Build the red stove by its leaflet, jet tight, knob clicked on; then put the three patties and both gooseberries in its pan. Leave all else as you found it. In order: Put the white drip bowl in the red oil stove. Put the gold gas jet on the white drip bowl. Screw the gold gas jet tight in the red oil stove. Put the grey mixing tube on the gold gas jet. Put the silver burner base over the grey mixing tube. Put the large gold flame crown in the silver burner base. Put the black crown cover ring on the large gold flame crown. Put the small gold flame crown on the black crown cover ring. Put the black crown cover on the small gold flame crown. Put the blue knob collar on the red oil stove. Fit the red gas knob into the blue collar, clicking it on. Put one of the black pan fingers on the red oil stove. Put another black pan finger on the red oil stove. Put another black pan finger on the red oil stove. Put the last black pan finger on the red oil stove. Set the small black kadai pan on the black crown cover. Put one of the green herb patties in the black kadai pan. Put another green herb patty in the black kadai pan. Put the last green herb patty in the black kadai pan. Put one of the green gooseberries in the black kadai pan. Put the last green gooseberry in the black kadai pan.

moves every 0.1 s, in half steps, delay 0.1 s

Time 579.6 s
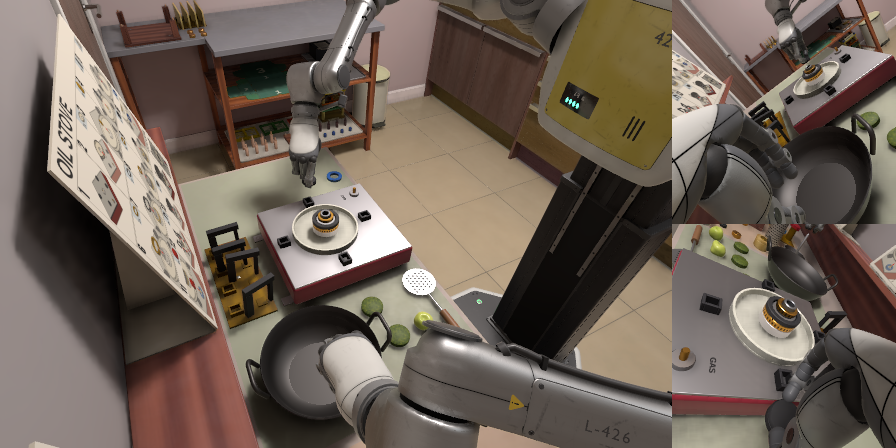C544 R489652443500600500493500400016t516528622i518572624m507549567r489546560e535561532 L511637311491598518543520412025t515470634i525429635m507428635r489457571e610584273

R532454408t503523491
R532454408t503523491
R531454410t503523492
R531456413t503523492
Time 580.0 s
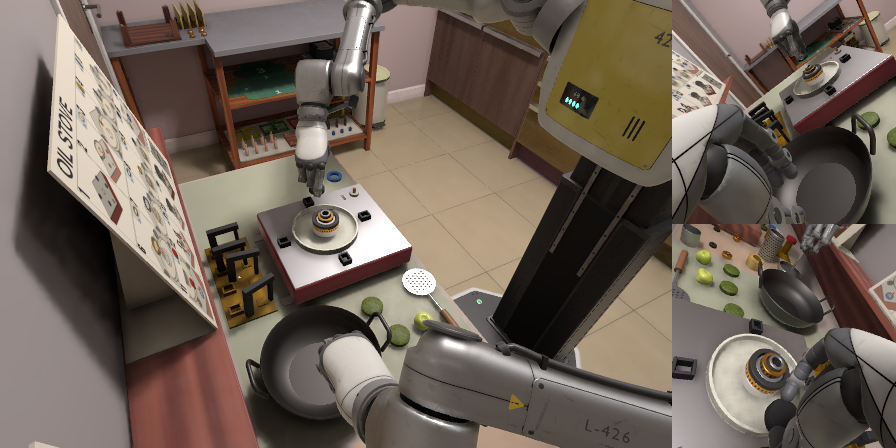C544 R495643424500600500493500400015t516529622i519572624m507549567r489546560e530565527 L511637311491598518543520412025t515470634i525429635m507428635r489457571e610584273

R526462425t503523492
R520472446t503523492
R513482468t503523492
Rt503523492
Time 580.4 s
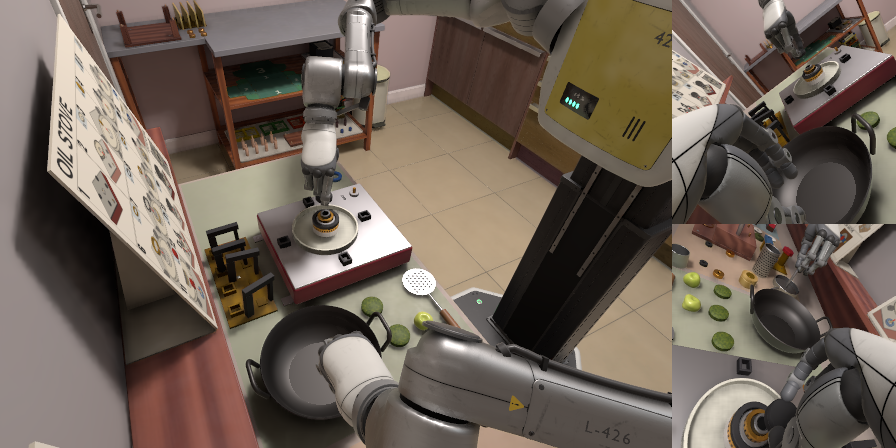C544 R499636410500600500493500400015t516529622i519572624m507549567r489546560e524570519 L511637311491598518543520412025t515470634i525429635m507428635r489457571e610584273

Rt503523492
Rt503523491
hold
hold
hold
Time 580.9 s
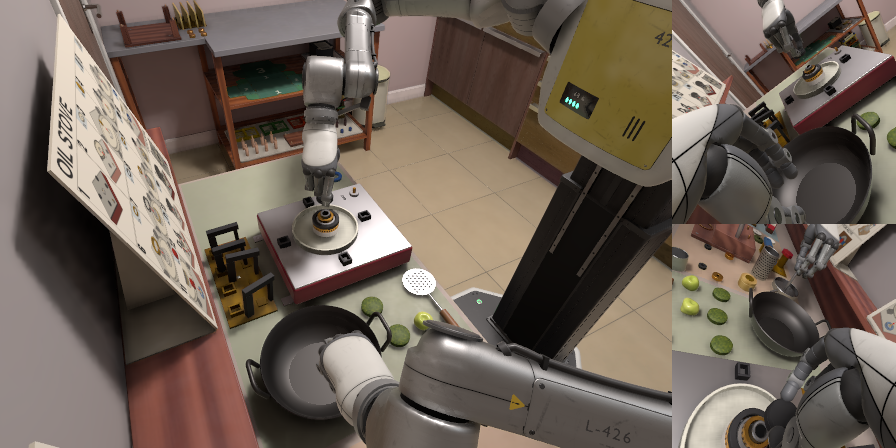C544 R499636409500600499493499400015t516529622i519572624m507549567r489546560e523571518 L511637311491598518543520412025t515470634i525429635m507428635r489457571e610584273

R503502500
R503508500
R503510500499500498500
R503510500
R503510500497500500500
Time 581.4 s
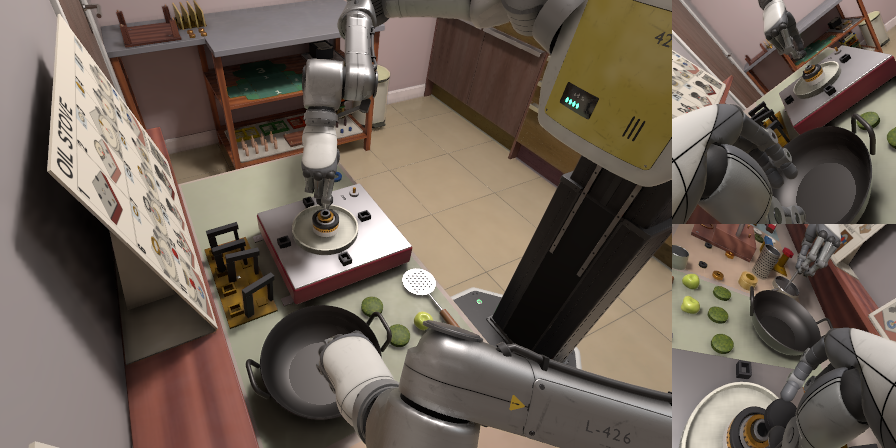C544 R499637409501600499493499400015t516529622i519572624m507549567r489546560e523572518 L511637311491598518543520412025t515470634i525429635m507428635r489457571e610584273

R503510500
R504508502497500500500
R504508502t504518494i502482492
R501510502499500498500t503512496i500488495m500500499r500501500
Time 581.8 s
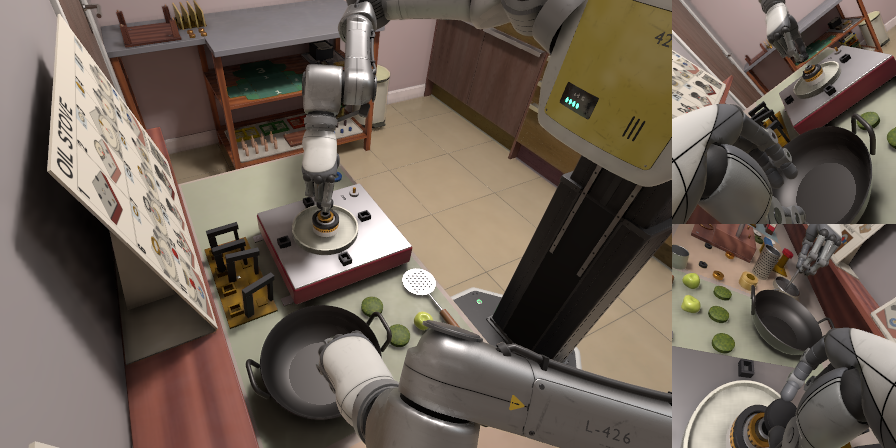C544 R500640409501600497493497400015t516529622i519572624m507549567r489546560e524573518 L511637311491598518543520412025t515470634i525429635m507428635r489457571e610584273

R503510500t503510497i499490496
R503510500497500500500t503510497m501500500
R503510500t503510496i501491496m500500501
R503510500t503511496r500499500
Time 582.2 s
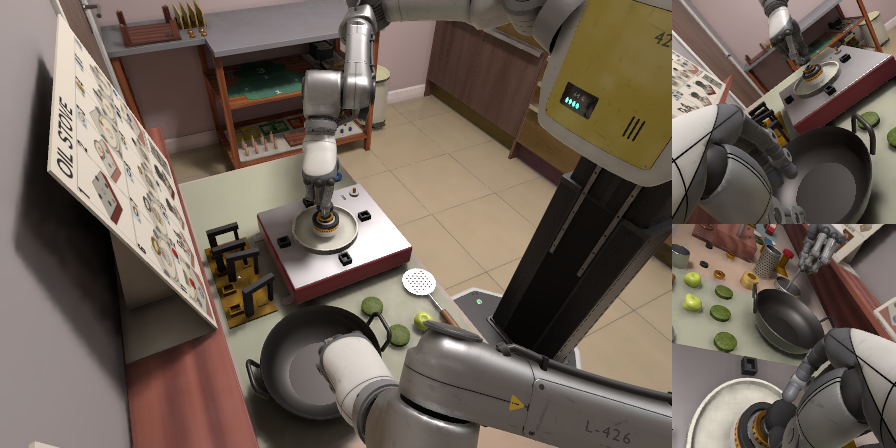C544 R500643409502600496493496400015t516528622i518572624m507549567r489547560e525575519 L511637311491598518543520412025t515470634i525429635m507428635r489457571e610584273

R503508500499500498500t503510497
R503508500t503510497
R500506500t503510497
R502504499t503510497
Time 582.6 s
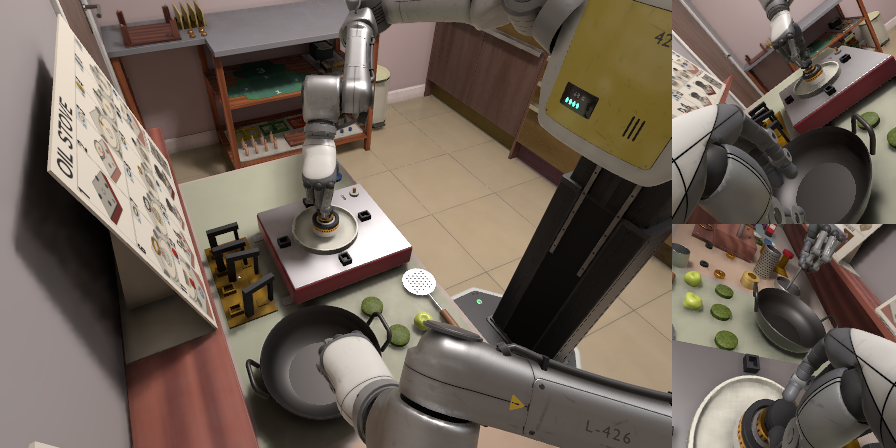C544 R500645409503600495493495400015t516529622i517573624m507549567r489546560e525576518 L511637311491598518543520412025t515470634i525429635m507428635r489457571e610584273

Rt503510497
R506500500t503510497
Rt503510497
R504500502t503510497
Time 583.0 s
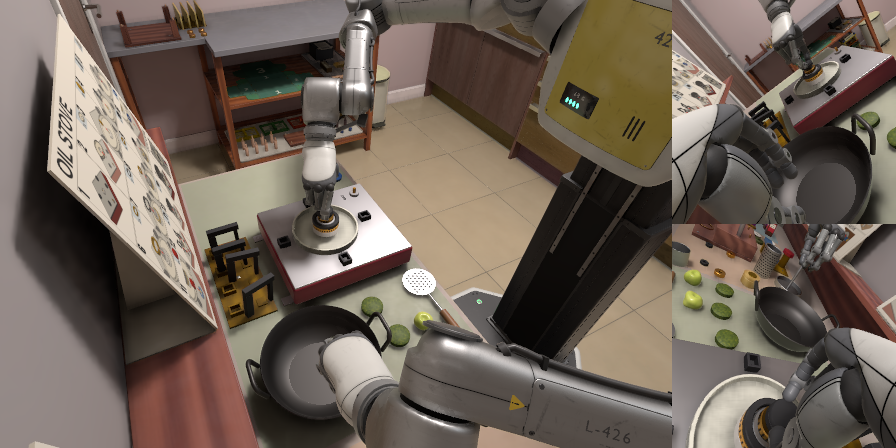C544 R500645409503600495493495400015t516529622i517573624m507549567r489546560e525576518 L511637311491598518543520412025t515470634i525429635m507428635r489457571e610584273

R503500503t503510497
R500500503t503511497i502488496
Rt503513497i502486495
R499500498t503511497i502488496
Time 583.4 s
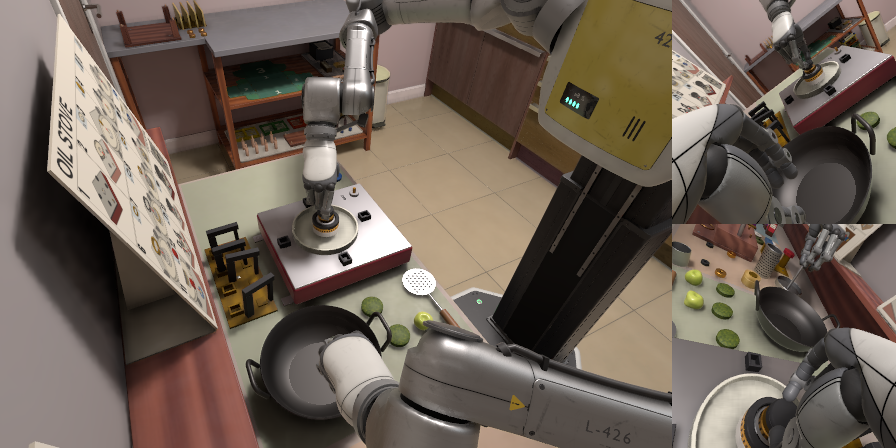C544 R500645409502600495493495400015t516529622i517573624m507549567r489546560e525576518 L511637311491598518543520412025t515470634i525429635m507428635r489457571e610584273

R500500497t503511497
R503502497t503510497i502489496
R506504500t503512497i502487495
R506506500t503514496i502485494
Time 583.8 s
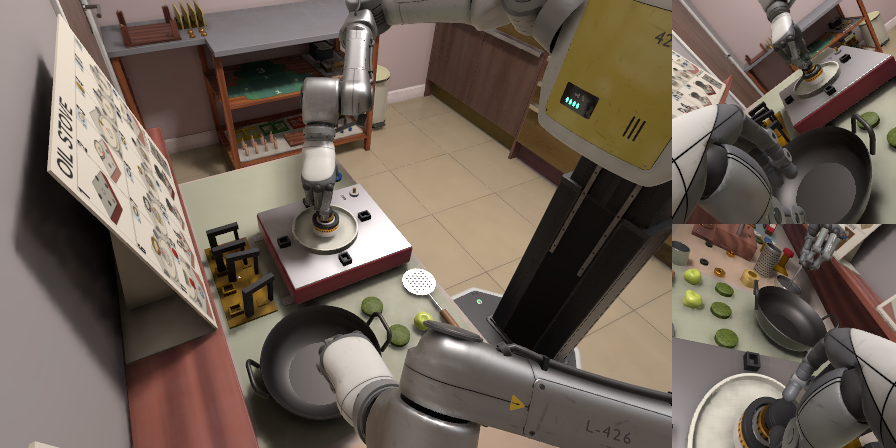C544 R499646409502600495493495400015t516529621i518573624m507549567r489546560e525577518 L511637311491598518543520412025t515470634i525429635m507428635r489457571e610584273

R504510502t504516495i503483492
Ri503483493
R503500500t503512497i502487495
Rt503514496i502485494
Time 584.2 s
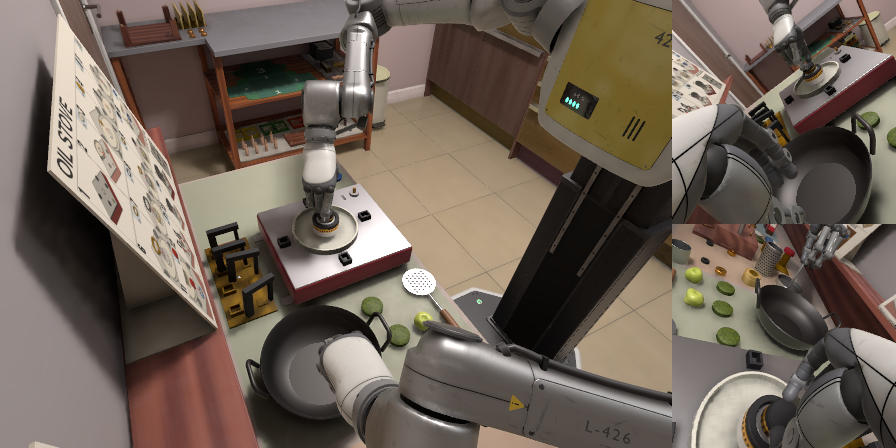C544 R500647409502600495493495400015t516529622i518573624m507549567r489546560e525577518 L511637311491598518543520412025t515470634i525429635m507428635r489457571e610584273

Rt503517495i503483493
Rt504519494i504481491
Rt502511497i502489496
Rt500501500i500499500
Rt500499500i499501500
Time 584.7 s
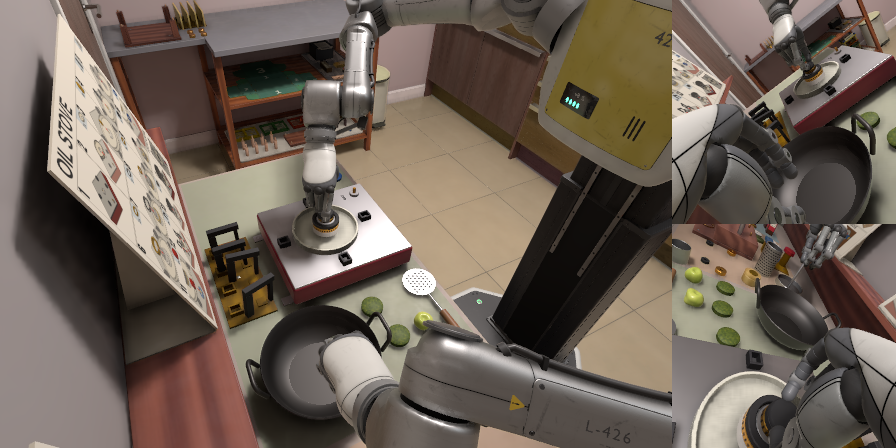C544 R500647409502600495493495400015t516529622i518573624m507549567r489546560e525577518 L511637311491598518543520412025t515470634i525429635m507428635r489457571e610584273

Rt500499500
Rt500498500i500501500
Ri500502500
R501496502t499495500i499505500
R501488502t499492500i498510499m500499505r500498505
R502478509t498491502i498509501m500498508
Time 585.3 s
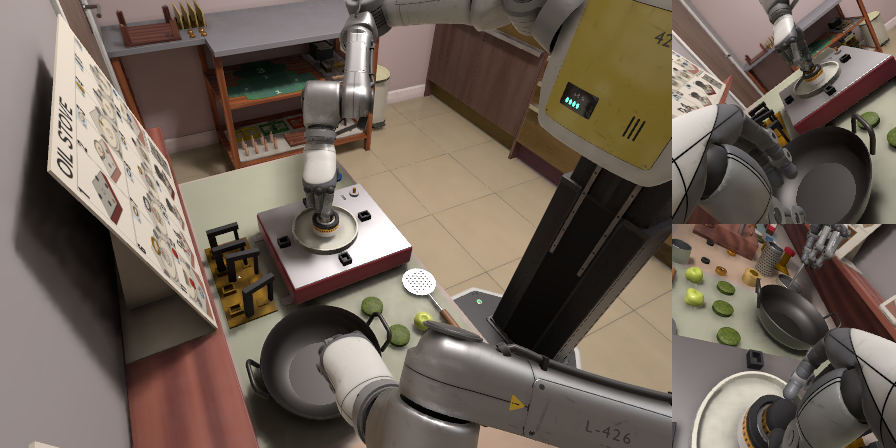C544 R500647409503600495493495400020t516526622i517576624m507549567r489546560e525577518 L511637311491598518543520412025t515470634i525429635m507428635r489457571e610584273

R504470523500498500500t499494502m500499509r500499506
R503474547500494500500i500501501m500500506r500499506
R505488574501492502500m500500505r500499506
R505504593503490500500
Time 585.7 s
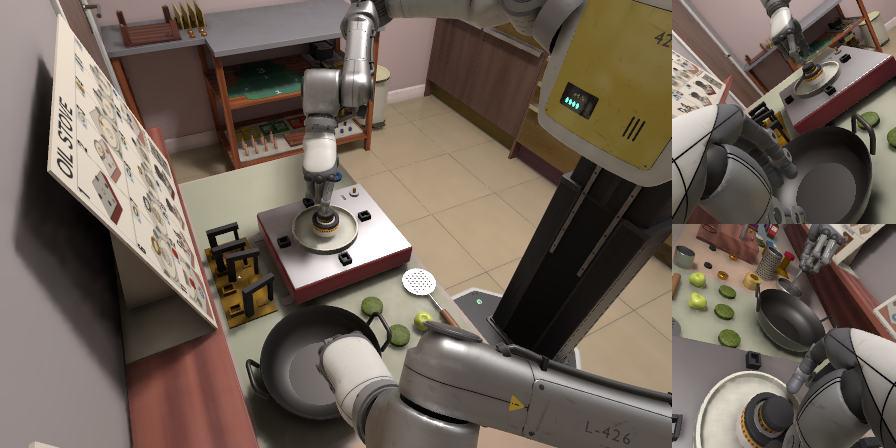C544 R500642416502600495496495400032t514518624i516585625m507547578r489544568e528568525 L511637311491598519543520412025t515470634i525429635m507428635r489457571e610584273

R505518595503488500500
R503530597503488500500r500500501
R503536597504490502500
R505536598504490502500
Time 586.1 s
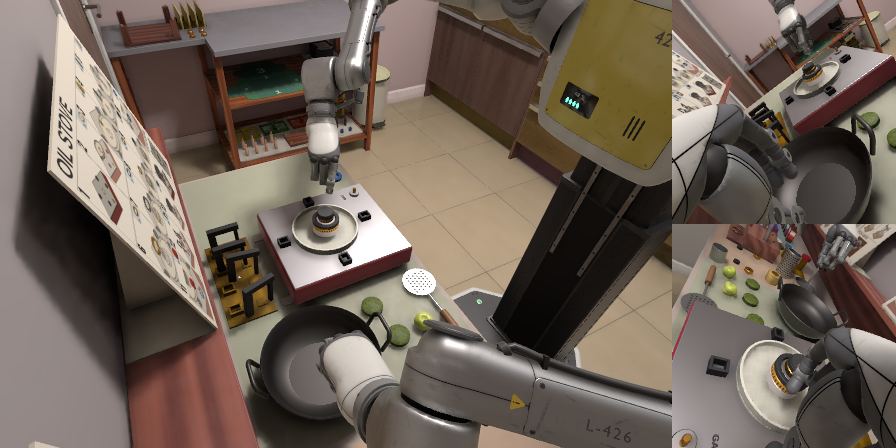C544 R501646434502600497503497400032t514517624i516584625m507547580r489543571e534560532 L511637311491598518543520412025t515470634i525429635m507428635r489457571e610584273

R506536597503488500500
R505534595503488500500e519482516
R504534594504488502500e516484513
R504534594504488502500
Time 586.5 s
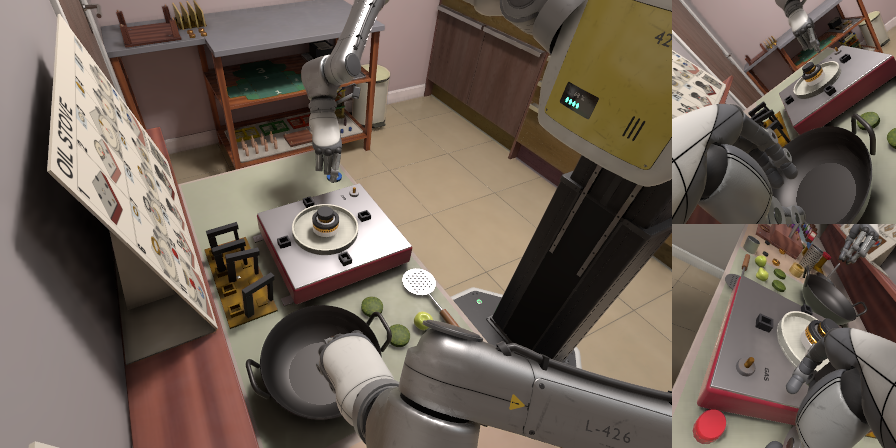C544 R502654455501600498510498401032t514517624i516584625m507547580r489543571e540554537 L511637311491598518543520412025t515470634i525429635m507428635r489457571e610584273

R504534591504490502500
R505530580503492500500
R504520557503492500500
R503510531
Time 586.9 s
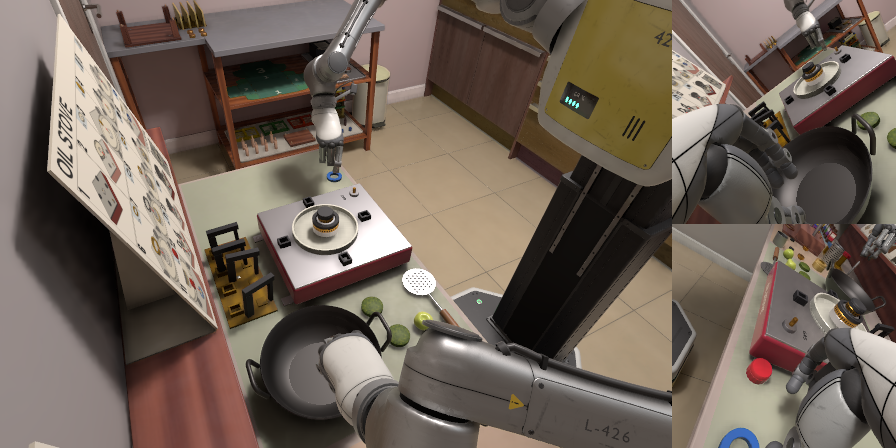C544 R502661474500600500517500402032t514517624i516584625m507547580r489543571e545553540 L511637311491598518543520412025t515470634i525429635m507428635r489457571e610584273

R502502512
hold
hold
hold
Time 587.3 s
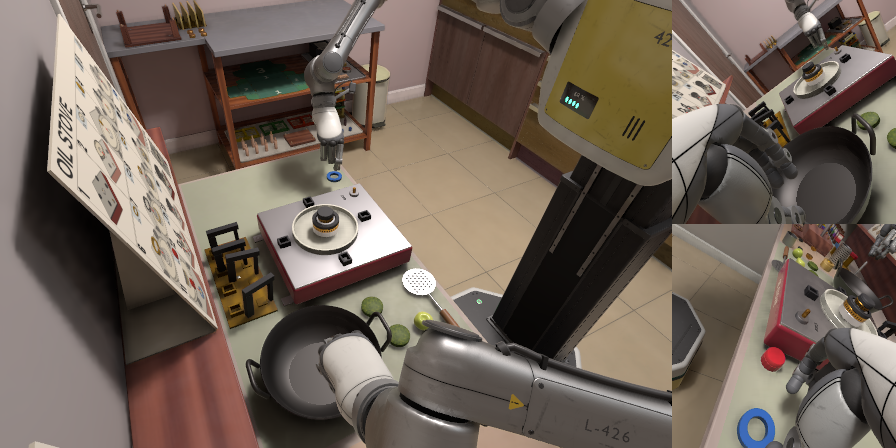C544 R502663478500600501520501402032t514517624i516584625m507547580r489543571e545553541 L511637311491598518543520412025t515470634i525429635m507428635r489457571e610584273

R507520499
R510540499
R508550501
R506548500
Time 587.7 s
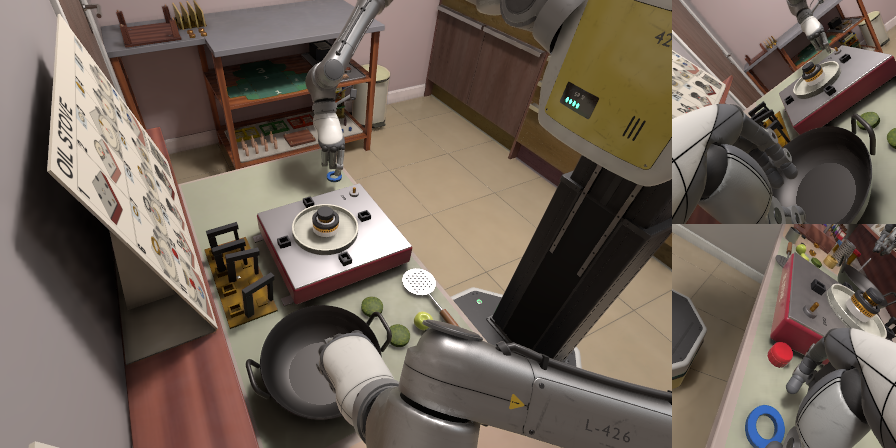C544 R503668478500600501520501402032t514517624i516584625m507547580r489543571e545556540 L511637311491598518543520412025t515470634i525429635m507428635r489457571e610584273

R504536499
R504522499
R503508500
R503502500
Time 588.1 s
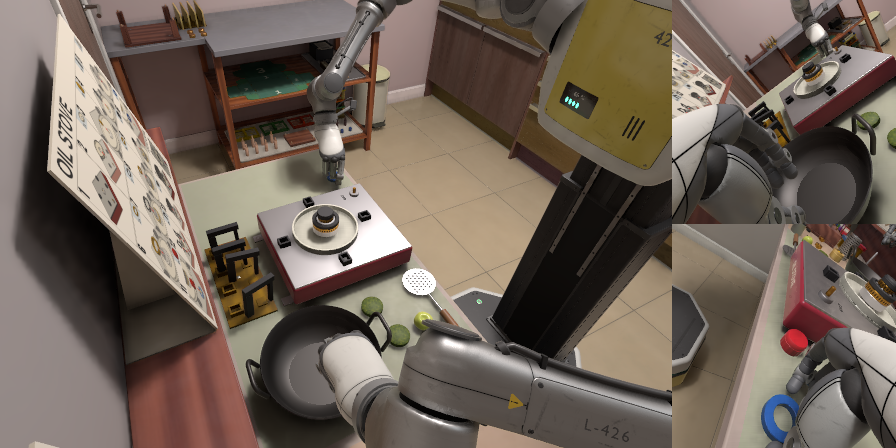C544 R504675478500600501520501402032t514517624i516584624m507547580r489543571e544563540 L511637311491598518543520412025t515470634i525429635m507428635r489457571e610584273

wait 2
Rt500501499i500498500
Rt501504498i501495499
Rt501505499
Ri501495500
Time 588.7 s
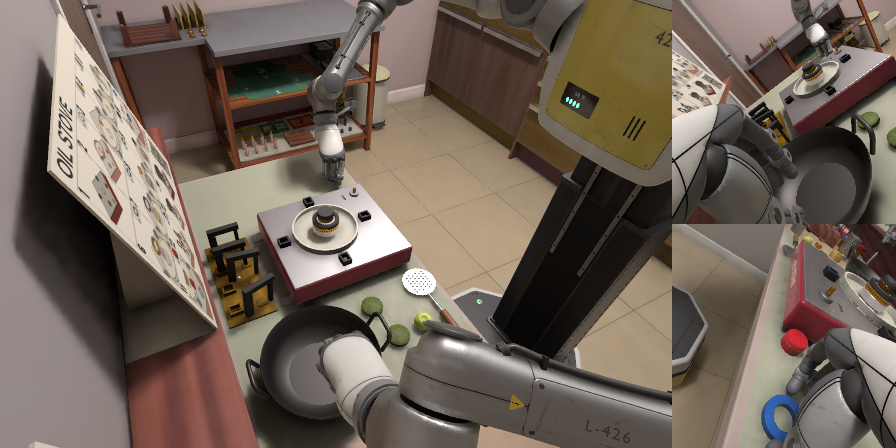C544 R504675478500600501520501402028t515519622i517581623m507547580r489543571e544563540 L511637311491598518543520412025t515470634i525429635m507428635r489457571e610584273

Ri500495500
Rt500501500
Rt500497500i500499500
Rt500506499i501493498m500500499r500500499
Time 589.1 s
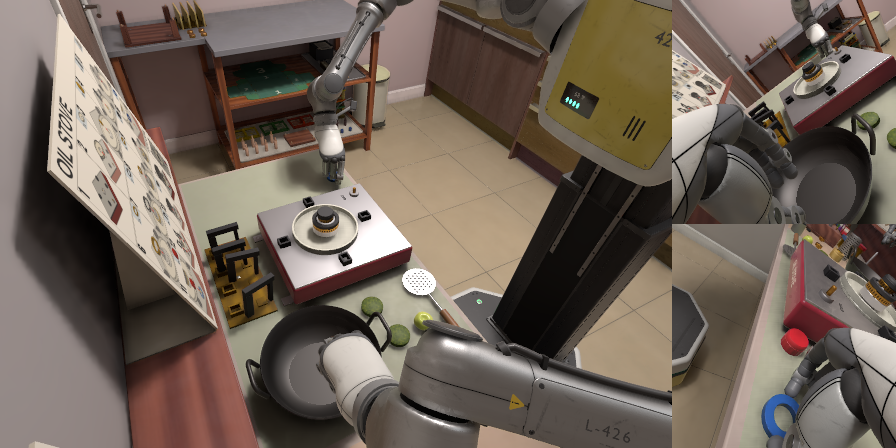C544 R504675478500600501520501402025t515521623i517578623m507547580r489543571e544563540 L511637311491598518543520412025t515470634i525429635m507428635r489457571e610584273

Rt501515497i503486495m500500496r500500497
Rt501521495i503480492
Rt501519495i503482493m500500497r500500497
Rt501521494i503479493m500500497r500500497
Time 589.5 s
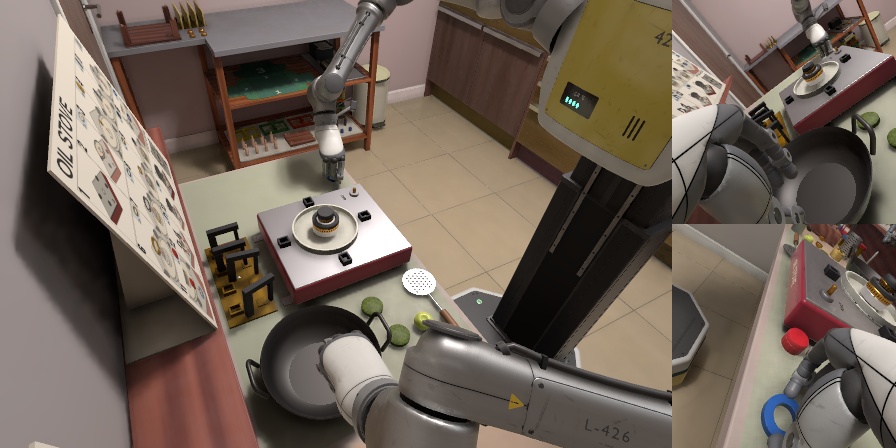C544 R504675478500600501520501402022t515523622i517575622m507547576r489543569e544563540 L511637311491598518543520412025t515470634i525429635m507428635r489457571e610584273

Rt501522494m500500497r500500497
Rt501522494m500500497r500500497
Rt502522494m500500497r500501497
Rt502522494m500500497r500501497
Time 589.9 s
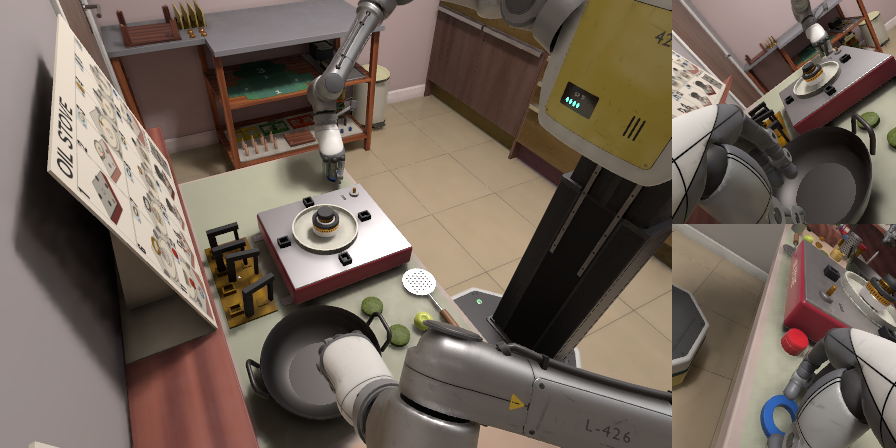C544 R504675478500600501520501402021t515523622i517574623m507547572r489544564e544563540 L511637311491598518543520412025t515470634i525429635m507428635r489457571e610584273

R502496499t502522494m500500497r500501497
R502492499t502522494m500501497
R503486500t502522494r500501498
R503482500t502522494m500501498
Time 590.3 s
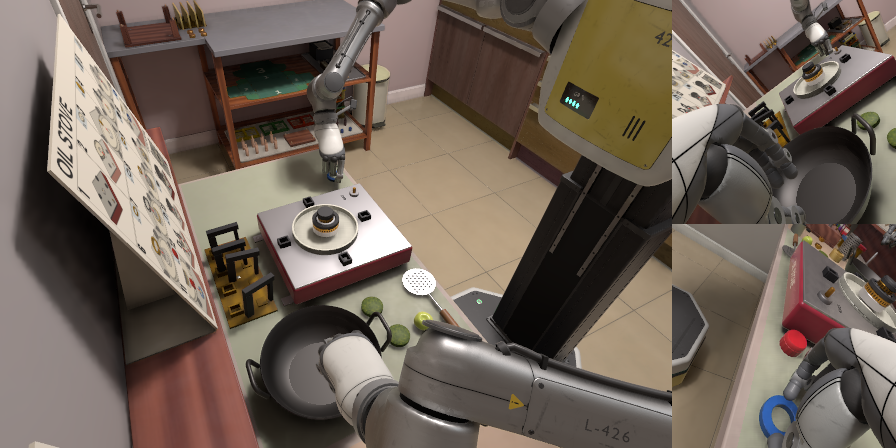C544 R504674478500600501520501402021t515524622i517574624m507548569r489545561e544562540 L511637311491598518543520412025t515470634i525429635m507428635r489457571e610584273

R502474499t502521494i504480491r500502499
R503466497t502521494
R507466489t502521494
R511470475t501520494
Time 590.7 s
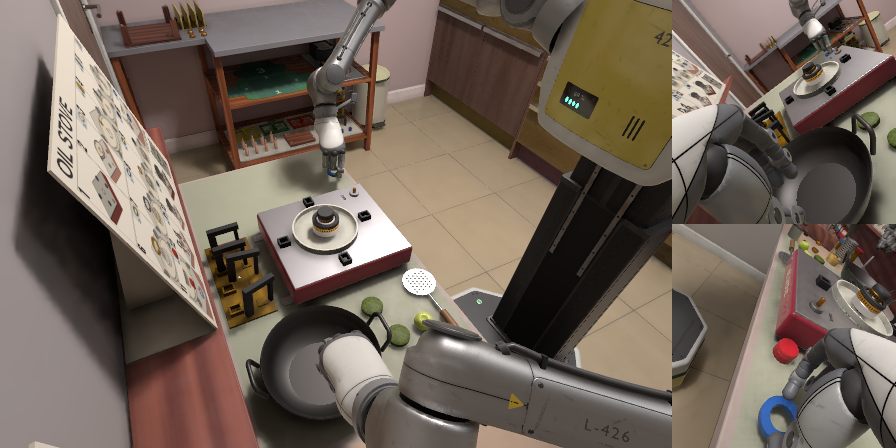C544 R504669478500600501520501402021t515524622i518575624m507548567r489547560e545559540 L511637311491598518543520412025t515470634i525429635m507428635r489457571e610584273

R518460453502500499500t502520494i503479490
R525448434t502520494e487476490
R530442424500500497500t502520494e484474487
R531442422t501520494e484484487
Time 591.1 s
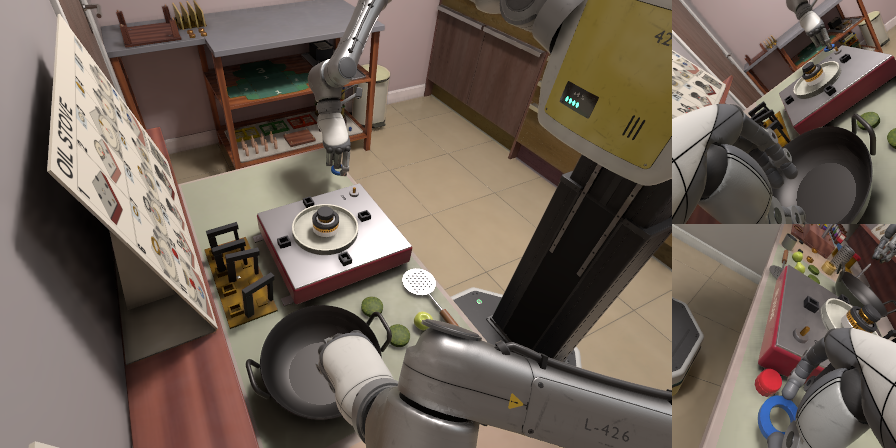C544 R507660467501600502520502402021t515524622i519575624m507548567r489547560e544553540 L511637311491598518543520412025t515470634i525429635m507428635r489457571e610583273

R531452422500500497500t502520494e485502489
R531462422t502520494
R530480424500500497500t502520494
R527490430t502520494
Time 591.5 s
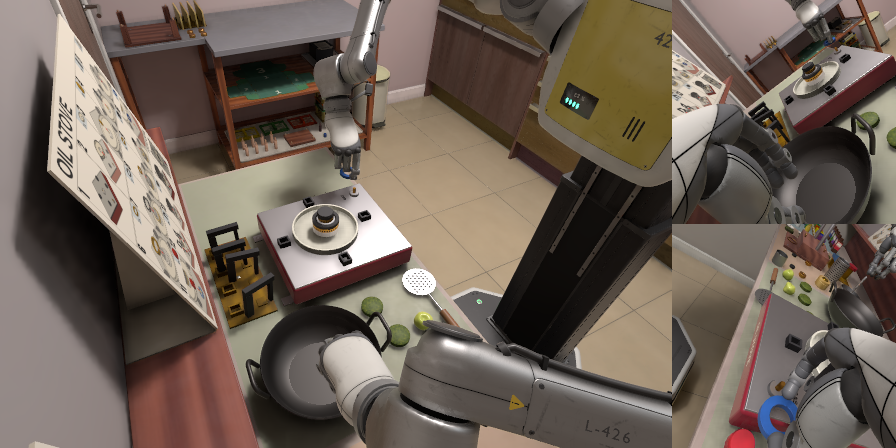C544 R514651449503600503520502402021t515524622i519575624m507548567r489547560e540553537 L511637311491598518543520412025t515470634i525429635m507428635r489457571e610584273

R521502451t502520494
R512508471t502520494
R508506488t502520494
Rt502520494
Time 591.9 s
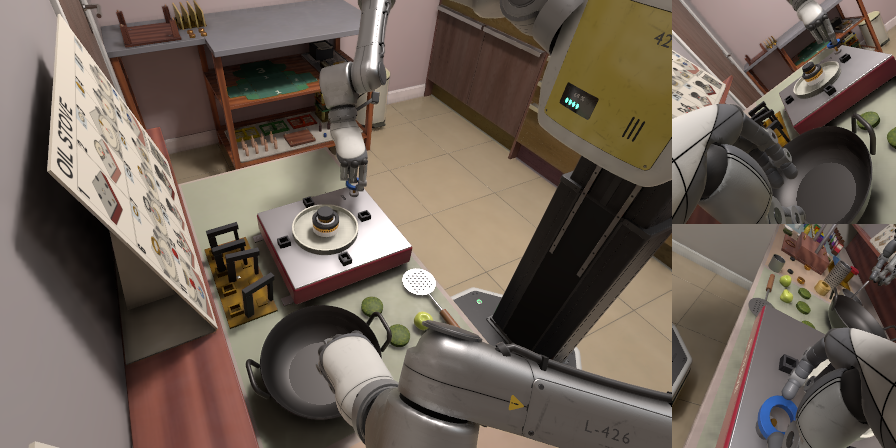C544 R516652441503600503520502402021t515524622i519575624m507548567r489547560e537558535 L511637311491598518543520412025t515470634i525429635m507428635r489457571e610584273

Rt502520494
Rt502520494
Rt502520494
R501504502500500497500t502520494
R501508502499500496500t503520494
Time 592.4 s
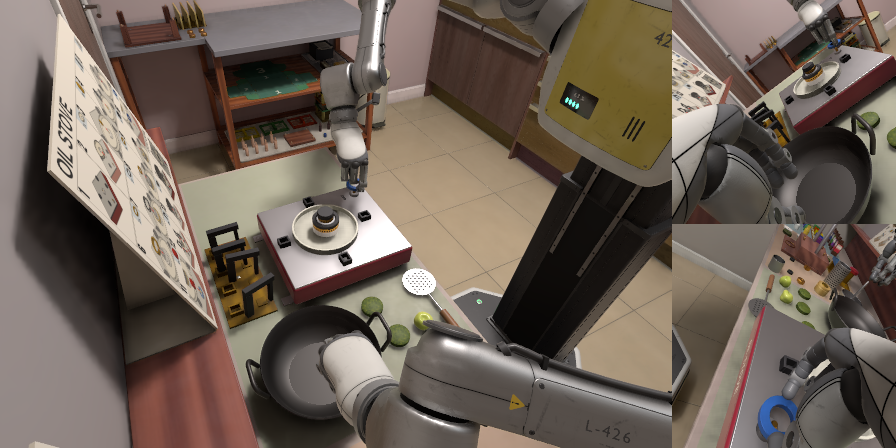C544 R516652441503600503520502402021t515524622i519575624m507548567r489547560e537559535 L511637311491598518543520412025t515470634i525429635m507428635r489457571e610584273

R500510500499500493500
R500510500499500493500
R498510501500500494500
R501510502499500496500
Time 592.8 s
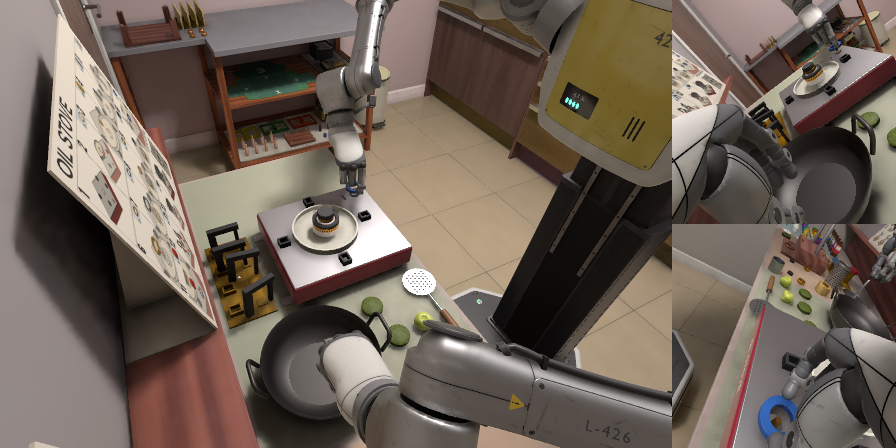C544 R516654441508600502520500402021t515524622i519575624m507548567r489547560e536561534 L511637311491598518543520412025t515470634i525429635m507428635r489457571e610584273

R501510502498500494500
R503508500
R499506498500500497500
R500504497
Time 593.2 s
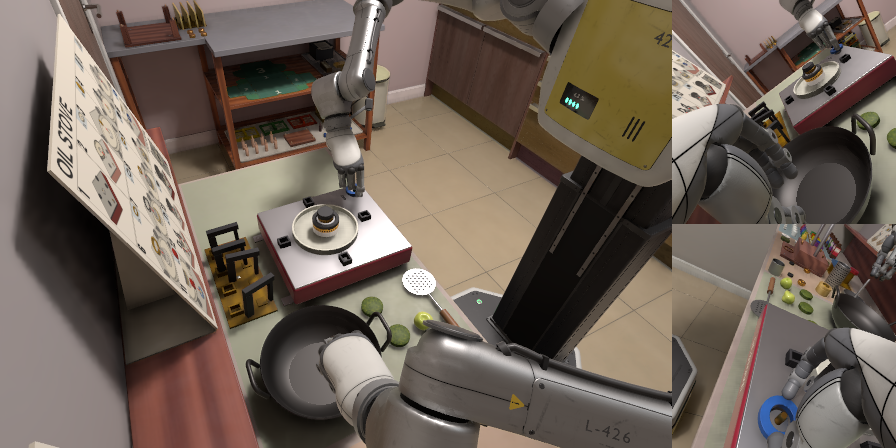C544 R516657442511599501520498402021t515524622i519575624m507548567r489547560e536563533 L511637311491598518543520412025t515470634i525429635m507428635r489457571e610584273

R503500497
hold
R506498500
R505500503
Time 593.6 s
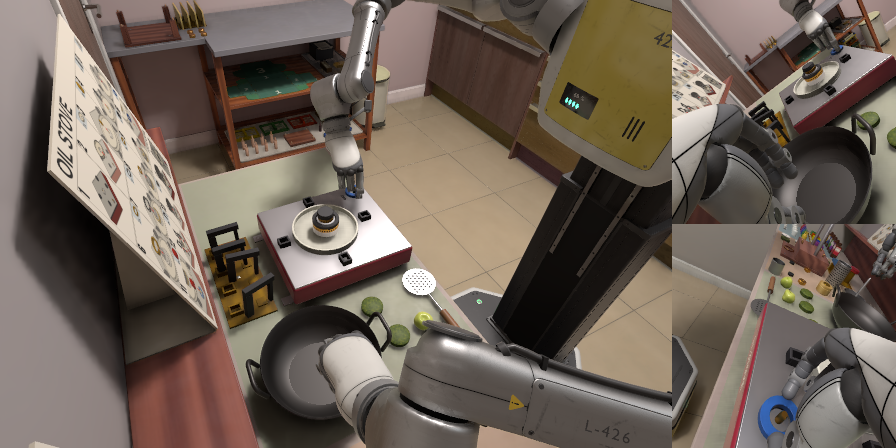C544 R516657441512599501520499402021t515524622i519575624m507548567r489547560e535563533 L511637311491598518543520412025t515470634i525429635m507428635r489457571e610584273

R503500503
R500498503
R498498501
R499500498
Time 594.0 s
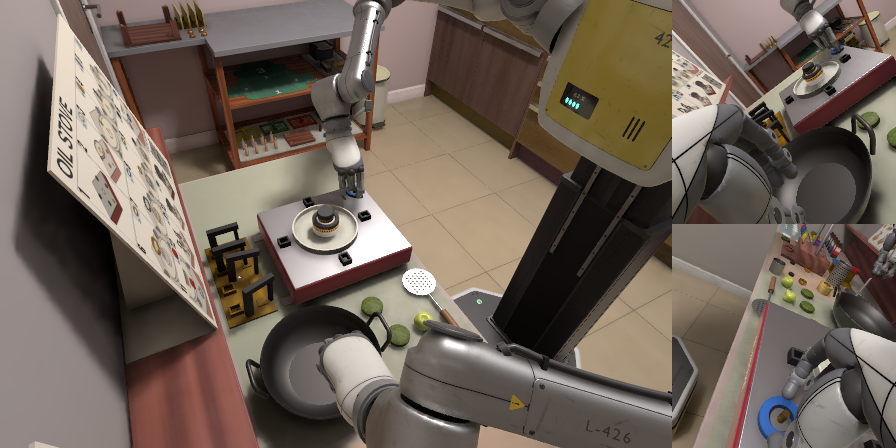C544 R516658442512599501520499402021t515524622i519575624m507548567r489547560e536563533 L511637311491598518543520412025t515470634i525429635m507428635r489457571e610584273

hold
R500500497
R502502499
R503504500
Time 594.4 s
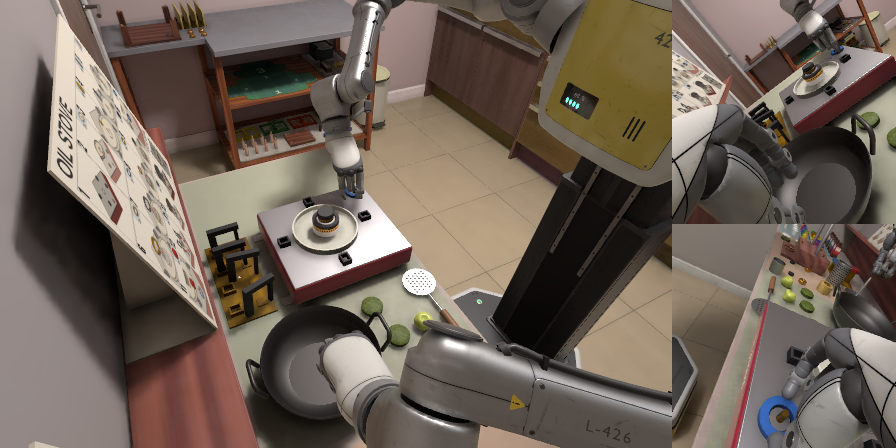C544 R516658441512599501520499402021t515524622i519575624m507548567r489547560e535564533 L511637311491598518543520412025t515470634i525429635m507428635r489457571e610584273

R503504500
R503504500
hold
hold
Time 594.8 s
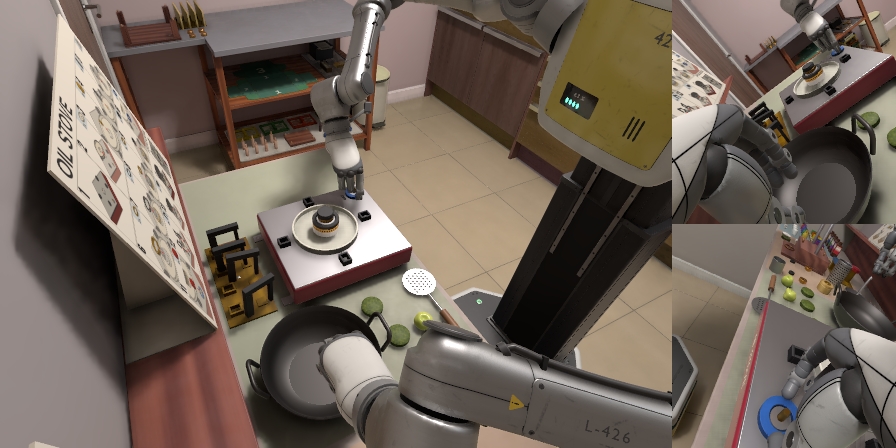C544 R516659441512599501520499402021t515524622i519575624m507548567r489547560e535564532 L511637311491598518543520412025t515470634i525429635m507428635r489457571e610584273

R503498500
hold
hold
Rt505520495i502479490
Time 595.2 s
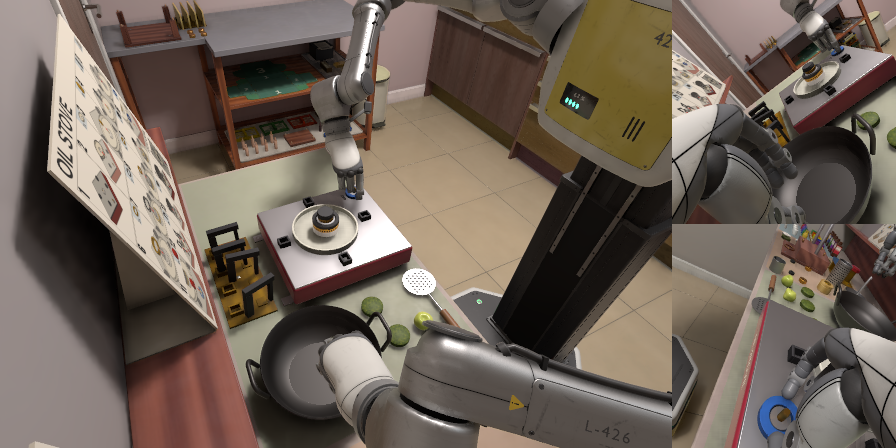C544 R516659442512599501520499402021t515524622i519575624m507548567r489547560e535564532 L511637311491598518543520412025t515470634i525429635m507428635r489457571e610584273

Rt503514497i501485494
R503502500t501504499i500495498
Rt500500499i501500500
Rt500499500i501501500
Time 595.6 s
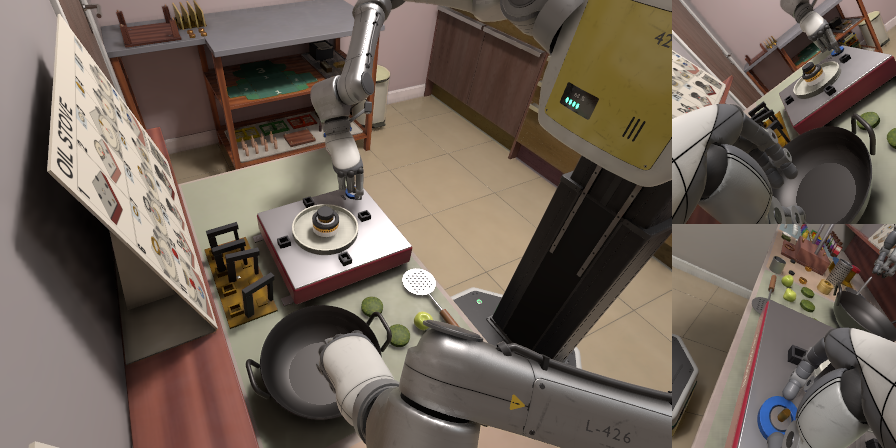C544 R516659442512599501520499402021t515524622i518575623m507548567r489547560e535564532 L511637311491598518543520412025t515470634i525429635m507428635r489457571e610584273

Rt500499500i501502500
Rt500498500
R503498500500502500500t499496500i500504500
R503486500t498493503i498509502m500499504r500498504
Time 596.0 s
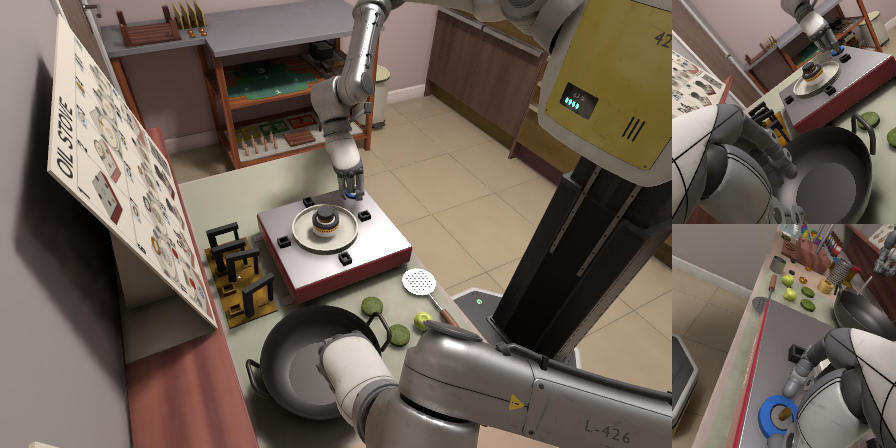C544 R516659442512599501519499402025t515522622i519577623m507548567r489547560e535564533 L511637311491598518543520412025t515470634i525429635m507428635r489457571e610584273

R503470500t499495502m500498507r500499505
R502460499t500498501i498504501m500498508r500499506
R502462499m500500507r500499506
R503476500m500501505r500499505
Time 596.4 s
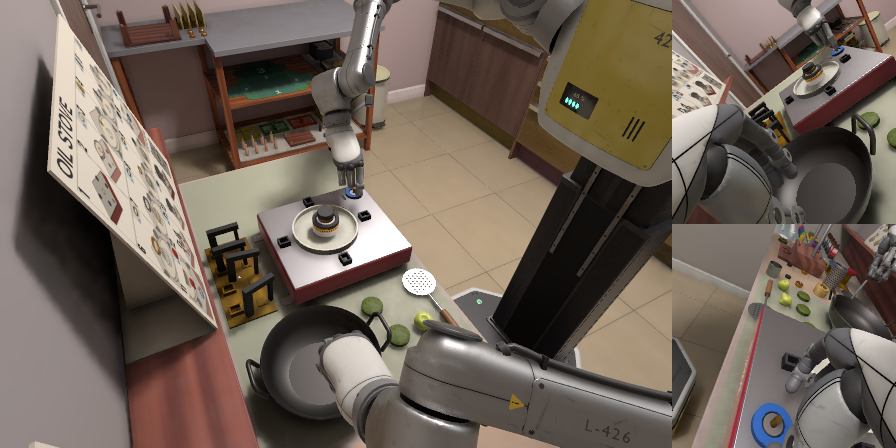C544 R516653442512599501519499402032t514517624i517584625m507546575r489545566e536561533 L511637311491598518543520412025t515470634i525429635m507428635r489457571e610584273

Rm500501504r500498504
hold
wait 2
Rt499497503i500504504m500500506
Rt497489508i502514509m499506526
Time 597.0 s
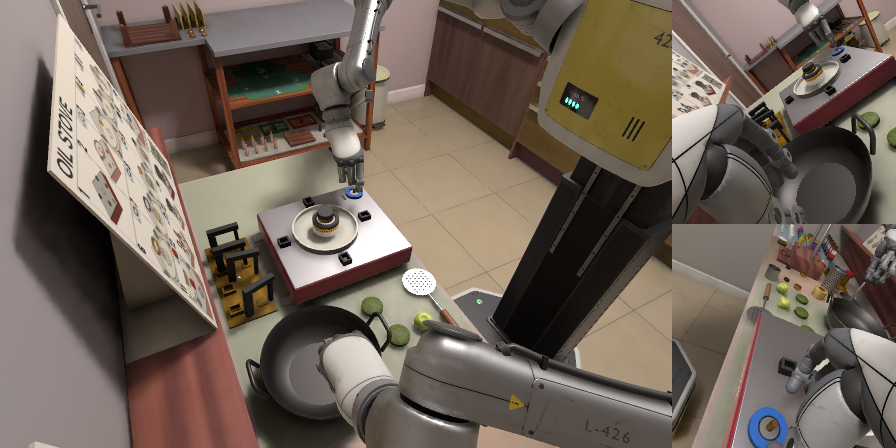C544 R516651442512599501519499402032t514517624i517584625m507547580r489543571e536559534 L511637311491598518543520412025t515470634i525429635m507428635r489457571e610584273

Rt496480510i504519510m498533548
Rt496477506i505522505m496556546
Ri506512501m498550527
Ri505506499m503532505
